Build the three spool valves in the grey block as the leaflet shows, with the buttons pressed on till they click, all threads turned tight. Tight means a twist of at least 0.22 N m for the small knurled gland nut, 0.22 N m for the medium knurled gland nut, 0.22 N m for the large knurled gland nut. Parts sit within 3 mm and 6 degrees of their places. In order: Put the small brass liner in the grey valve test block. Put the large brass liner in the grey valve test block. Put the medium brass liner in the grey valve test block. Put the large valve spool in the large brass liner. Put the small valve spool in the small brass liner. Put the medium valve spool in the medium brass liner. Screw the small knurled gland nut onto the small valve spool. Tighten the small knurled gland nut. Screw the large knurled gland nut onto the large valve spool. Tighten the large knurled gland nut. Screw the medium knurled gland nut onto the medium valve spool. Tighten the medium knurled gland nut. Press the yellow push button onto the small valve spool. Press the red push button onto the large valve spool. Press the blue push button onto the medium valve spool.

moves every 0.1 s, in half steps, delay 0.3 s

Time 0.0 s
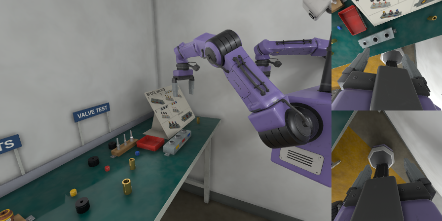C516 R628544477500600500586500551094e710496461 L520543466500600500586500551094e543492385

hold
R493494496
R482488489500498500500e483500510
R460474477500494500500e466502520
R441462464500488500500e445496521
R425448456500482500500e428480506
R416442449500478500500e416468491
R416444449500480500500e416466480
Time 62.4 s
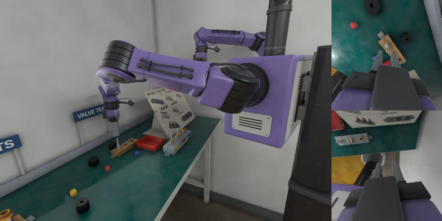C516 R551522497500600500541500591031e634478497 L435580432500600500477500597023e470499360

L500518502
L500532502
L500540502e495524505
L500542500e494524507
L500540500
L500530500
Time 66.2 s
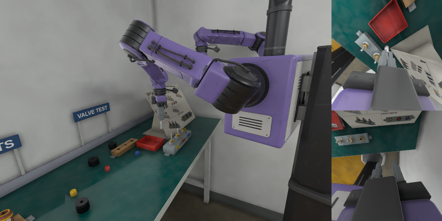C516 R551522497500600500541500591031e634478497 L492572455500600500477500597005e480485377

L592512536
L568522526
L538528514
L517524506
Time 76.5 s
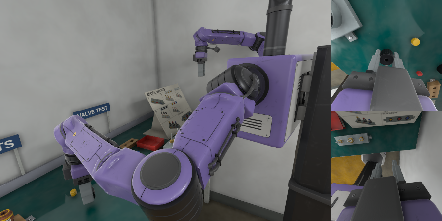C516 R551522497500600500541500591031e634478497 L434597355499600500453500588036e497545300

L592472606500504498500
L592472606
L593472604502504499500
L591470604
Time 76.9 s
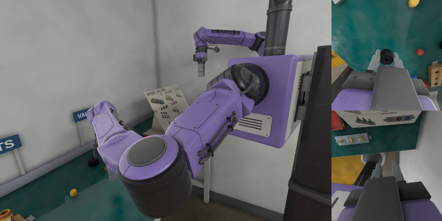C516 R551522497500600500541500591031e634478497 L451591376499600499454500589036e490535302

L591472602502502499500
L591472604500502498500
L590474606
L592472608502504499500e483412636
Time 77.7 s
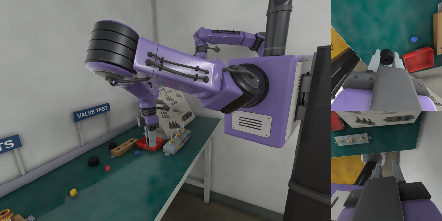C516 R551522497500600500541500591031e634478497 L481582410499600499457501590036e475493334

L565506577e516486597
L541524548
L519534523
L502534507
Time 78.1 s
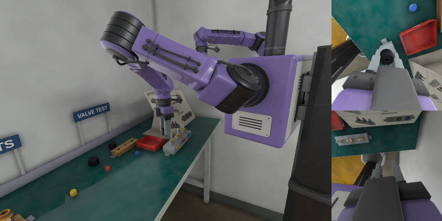C516 R551522497500600500541500591031e634478497 L496579427499600499459501591036e476485356

L498526501
hold
L500504502
hold
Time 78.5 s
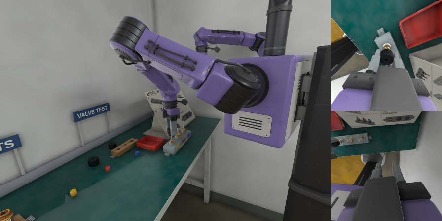C516 R551522497500600500541500591031e634478497 L501584433500600500459500591036e477485366

L500500500
hold
hold
L500502500
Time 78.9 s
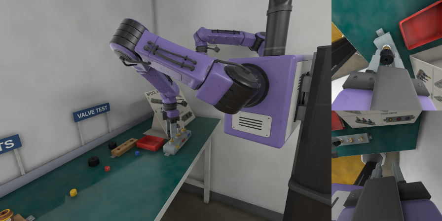C516 R551522497500600500541500591031e634478497 L501586434500600500459500591036e476486367

L500506500
L500510500
L500512500
L500514498
L500514498
L500514500e495512505
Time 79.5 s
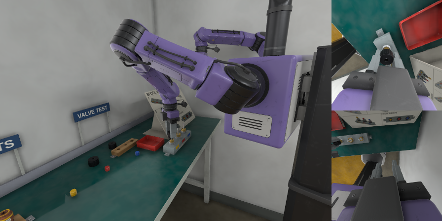C516 R551522497500600500541500591031e634478497 L501587434500600500459500591036e476486367

L500512500
L500512500
L500514500
L500514500
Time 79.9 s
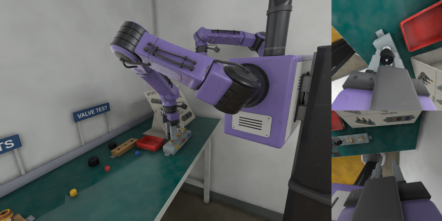C516 R551522497500600500541500591031e634478497 L501589433500600500459500591036e476488368

L500512500
L500512500
L500512500
L500512500
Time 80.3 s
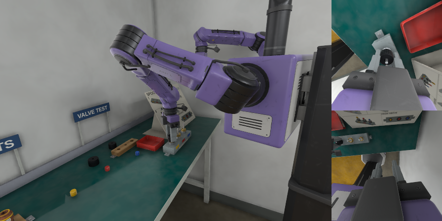C516 R551522497500600500541500591031e634478497 L501592433500600500459500591036e475489369

hold
hold
L500502500500548500500e490518491
L500502502500594500500
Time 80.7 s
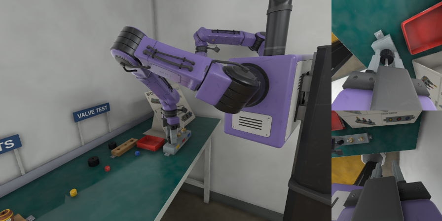C516 R551522497500600500541500591031e634478497 L501594433500600500459500591036e475490370

L500502502500628500500e480540482
L500502502500636500500
L500502500500638500500e482540483
L500502500500638500500
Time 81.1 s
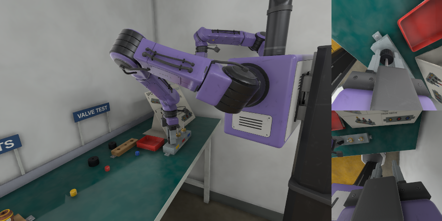C516 R551522497500600500541500591031e634478497 L501594433500600500481500598036e474492369

L500502500500638500500e486536484
L500502500500638500500
L500502500502638500500e489532485
L500502500502640500500e491532487
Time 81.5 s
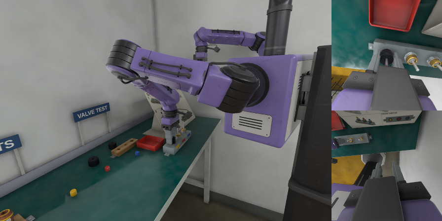C516 R551522497500600500541500591031e634478497 L501594434500600500559500580036e471498367

L500502498500638500500
L500502498500638500500e492532490
L499502498502638500500
L499502498500638500500e493534488
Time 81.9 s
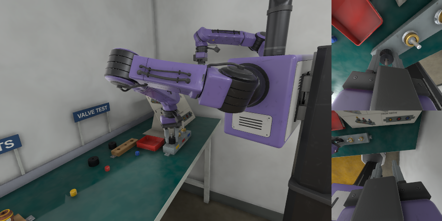C516 R551522497500600500541500591031e634478497 L501594434500600500600500509036e470504365

L499502498500638500500
L499502498500638500500
L499502498500638500500e496524491
L497502497500638500500
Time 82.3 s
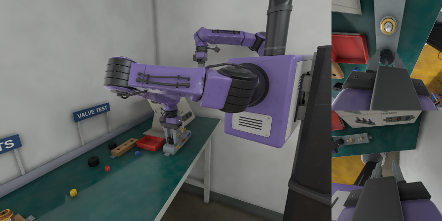C516 R551522497500600500541500591031e634478497 L502594434500600500574500432036e468509363

L497502497500638500500e497530489
L496502499500638500500
L496502499500638500500
L496502499500638500500e497522489
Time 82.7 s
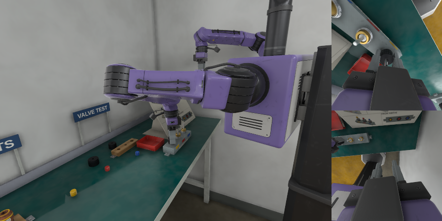C516 R551522497500600500541500591031e634478497 L502594434500600500499500400036e468513362

L496502499500638500500
L496502499500638500500e498524493
L496502499500638500500
L496502499500638500500e500524492
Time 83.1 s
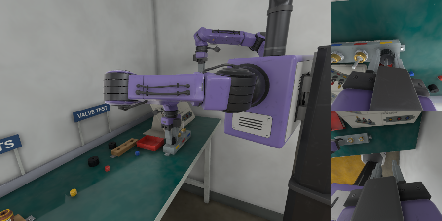C516 R551522497500600500541500591031e634479497 L502594433500600500425500434036e467517360

L496502501500638500500
L498502501500630500500e500520494
L498502501500590500500
L498502500500546500500
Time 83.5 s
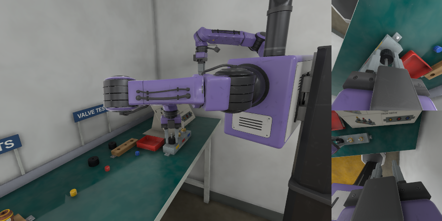C516 R551522497500600500541500591031e634478497 L502595433500600500401500512036e467520359

hold
hold
hold
L498502500500452500510
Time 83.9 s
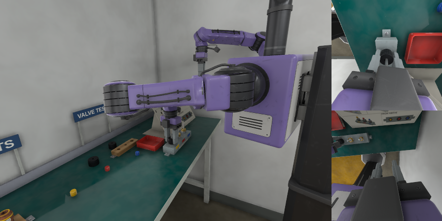C516 R551522497500600500541500591031e634478497 L501595433500600500425500566036e467523358

L500502500500404500500e500492502
L500502500500366500500
L502500500500358500500
L502498500500356500500e500480506
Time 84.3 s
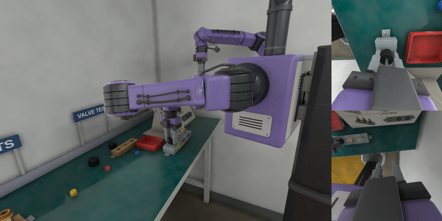C516 R551522497500600500541500591031e634478497 L501595433500600500422500563037e467522358

L502498500500358500500
L502500500500358500500e500480506
L500500500500358500500
L500500500500356500500e501482504
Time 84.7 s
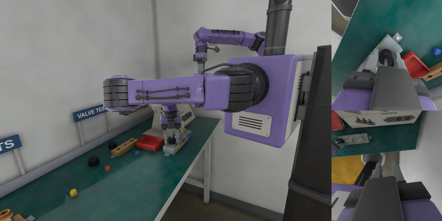C516 R551522497500600500541500591031e634478497 L501595433500600500401500485046e467519359

L500500500500356500500
L502500500500358500500
L500498502500358500500e502476507
L500498502500358500500
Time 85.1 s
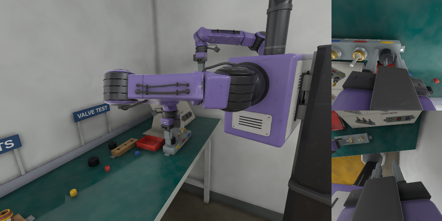C516 R551522497500600500541500591031e634478497 L501595433500600500447500415046e467515360

L500500502500356500500e502478507
L500500500500358500500
L500500500500358498500e504478507
L500500500500358498500
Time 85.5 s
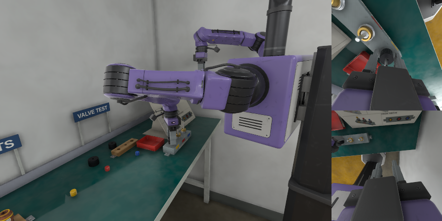C516 R551522497500600500541500591031e634479497 L501595434500600500531500405046e468512362

L500500500500358500500e506476510
L498500500498356500500
L500500500498356500500e507476512
L500498500500358500500
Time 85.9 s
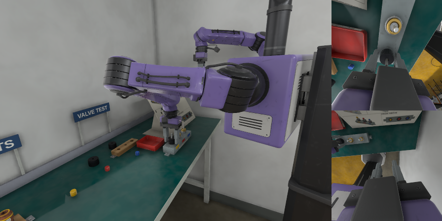C516 R551522497500600500541500591031e634478497 L501595434500600500592500462046e469507363

L500498500500374500500
L500500500500454500500e502488500
L500500500500546500479
L500500500500612500500e489528485
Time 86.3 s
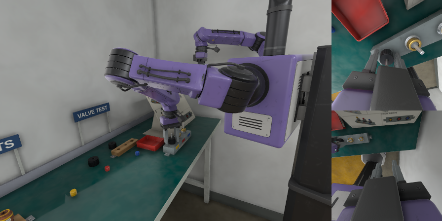C516 R551522497500600500541500591031e634478497 L501595434500600500589500546046e470502366

L500500500500636500500
L500500498500642500500e489534485
L500500498500644500500
L499500498500644500500e491532485
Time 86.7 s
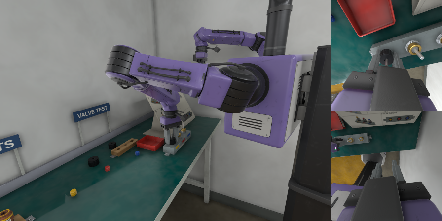C516 R551522497500600500541500591031e634478497 L501595434500600500590500543036e470502366

L499500498500644500500
L499500498500642500500e493530486
L499500498500642500500
L499500498500642500500e495528488
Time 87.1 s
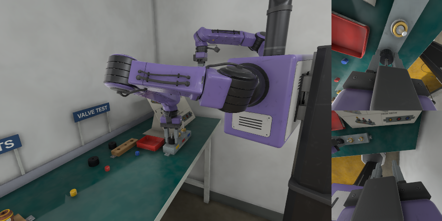C516 R551522497500600500541500591031e634478497 L502595434500600500591500459036e469507364

L497500497500644500500
L497500497500644500500e497526489
L497500497500642500500
L496500499500642500500e497526489
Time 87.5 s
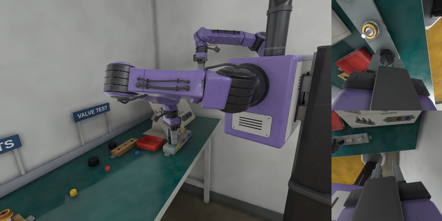C516 R551522497500600500541500591031e634478497 L502595434500600500528500404036e468512362

L496500499500642500500
L496500499500644500500
L496500499500644500500e498520493
L496500499500642500500
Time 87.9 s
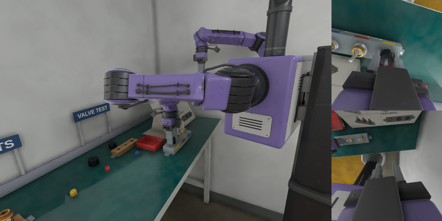C516 R551522497500600500541500591031e634479497 L502595433500600500445500416036e467516360

L496500499500642500500e500526492
L496500501500642500500
L496500501500636500500
L498500501500596500500e500514498
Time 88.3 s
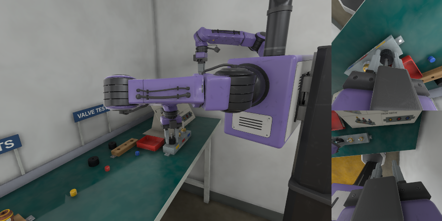C516 R551522497500600500541500591031e634479497 L502595433500600500401500488036e467519359

hold
L498500500
hold
hold
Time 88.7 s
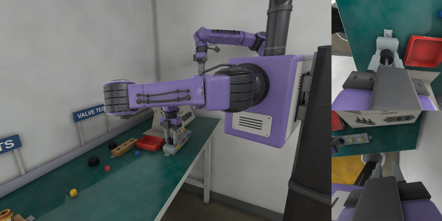C516 R551522497500600500541500591031e634478497 L501595433500600500422500562036e467523359

L498500500500452500510
L498500500500404500500e500488502
L500500500500368500500
L502500499500358500500e500482506
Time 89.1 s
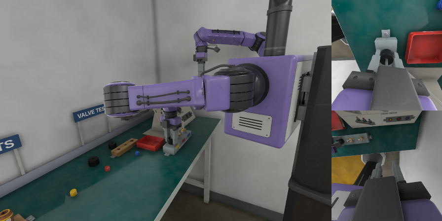C516 R551522497500600500541500591031e634479497 L501595433500600500426500567036e467523358

L502500500500356500500
L502500500500356500500e500482506
L502500500500358500500
L502500500500358500500e502482509
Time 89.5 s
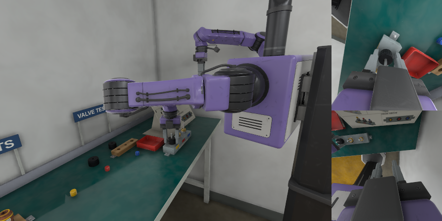C516 R551522497500600500541500591031e634478497 L501595433500600500400500507046e467520359

L502500500500358500500
L502500500500358500500e501480504
L500498502500358500500
L500500502500356500500e501480504
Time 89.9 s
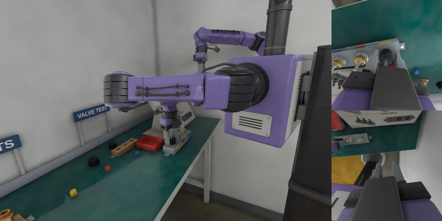C516 R551522497500600500541500591031e634478497 L501595433500600500430500428046e467517360

L500498502500356500500
L500500500500356500500e504478509
L500500500498358500500
L500500500500358500500e504474507
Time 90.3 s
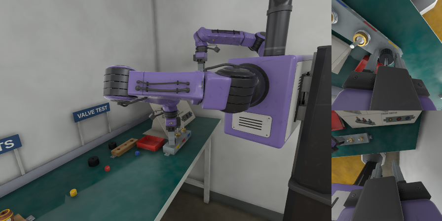C516 R551522497500600500541500591031e634478497 L501595434500600500509500400046e468513361

L500498502500358500500
L500500500500358500500e506476510
L498500500500358498500
L498500500500358498500e506476508
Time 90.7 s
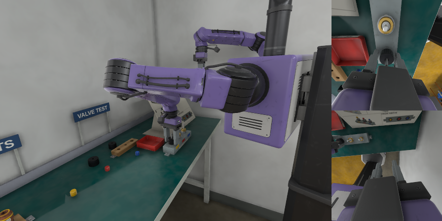C516 R551522497500600500541500591031e634478497 L501595434500600500582500443046e469508363

L498498500500358500500
L500498500500372500500e508476510
L500500500500452500500
L502500500500546500479e495516495
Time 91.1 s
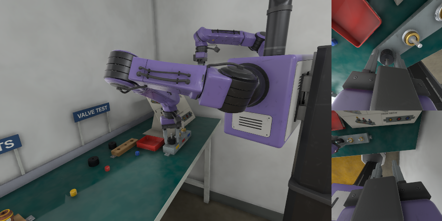C516 R551522497500600500541500591031e634478497 L501595434500600500597500525046e470504365

L500502498500614500500
L500500498500638500500e491532487
L500500498500642500500
L500500498500644500500e491532485
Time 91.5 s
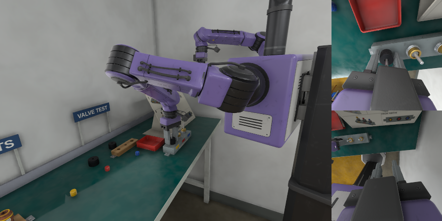C516 R551522497500600500541500591031e634478497 L501595434500600500580500560036e470501366

L499500498500644500500
L499500498500644500500e494532490
L499500498500642500500
L497500497500644500500e495528488
